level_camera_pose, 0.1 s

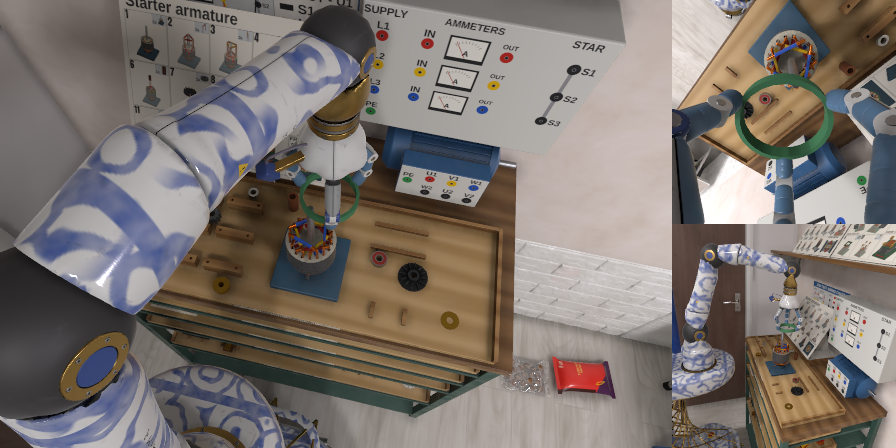R 13 535 349, 0 100 1, -4 -1 100, 80, tips 0 -48 146, 41 24 146, -41 24 146. Base. Camera 797, 4 87 48, 100 -4 0
R503634337500600501496499600080t500500500i500500500m500500500 B500500500

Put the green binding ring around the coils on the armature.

R497645337499600500496500600065t500524495i472483492m529482491
